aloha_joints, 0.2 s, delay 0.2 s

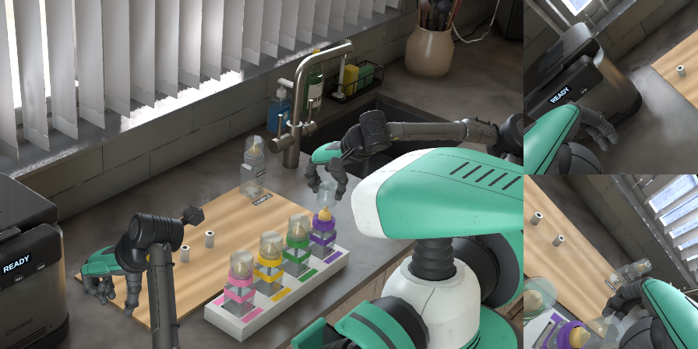R joints 147 70 -112 133 -100 88 -124, 421 -240 192, 1 -21 -98, 100 0 1, 36, tips 15 20 124, 24 71 125, 6 71 125, -10 42 56, -22 42 51. L joints 141 88 -101 122 88 -87 35, 427 336 223, -1 0 -100, -100 -1 1, 34, tips 15 -22 124, 23 -71 125, 6 -71 125, -10 -40 66, -22 -39 59. Torso joints 234. Base. Camera -411 1057 1131, 53 -68 -51, -76 -64 7
[2.466, 1.532, -1.758, 2.137, 1.533, -1.515, 0.618, 0.35, 0.015, -0.022, 0.124, 0.023, -0.071, 0.125, 0.006, -0.071, 0.125, -0.010, -0.040, 0.066, -0.022, -0.039, 0.059, 2.574, 1.224, -1.957, 2.327, -1.737, 1.533, -2.162, 0.37, 0.015, 0.020, 0.124, 0.024, 0.071, 0.125, 0.006, 0.071, 0.125, -0.010, 0.042, 0.056, -0.022, 0.042, 0.051, 0.234, 0.000, 0.000, 0.000]

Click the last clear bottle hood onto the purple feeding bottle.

[2.466, 1.531, -1.758, 2.138, 1.533, -1.516, 0.618, 0.35, 0.015, -0.022, 0.124, 0.023, -0.071, 0.125, 0.006, -0.071, 0.125, -0.010, -0.040, 0.066, -0.021, -0.039, 0.059, 2.539, 1.245, -1.978, 2.362, -1.788, 1.513, -2.137, 0.22, 0.017, 0.055, 0.112, 0.022, 0.053, 0.120, 0.005, 0.054, 0.119, -0.010, 0.043, 0.056, -0.022, 0.042, 0.051, 0.234, 0.000, 0.000, 0.000]
